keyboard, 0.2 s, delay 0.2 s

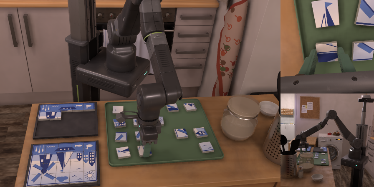R 60 799 749, 0 100 0, -20 0 98, 41. Base. Camera 825, 3 60 80, 100 -6 0

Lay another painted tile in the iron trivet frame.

> a18 r6 w10 e11 x5
